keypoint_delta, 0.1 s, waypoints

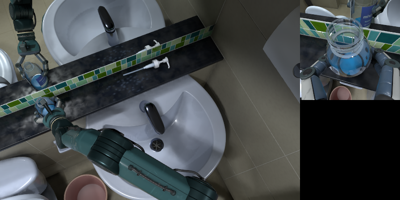R -325 1007 360, -53 58 62, 76 0 65, 59, tips 0 -38 122, 10 34 123, -10 37 123. Camera 1947, 4 93 36, 100 -5 0

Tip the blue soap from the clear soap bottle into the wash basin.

R515483489513503508491502489t500517498i500485498m500486498
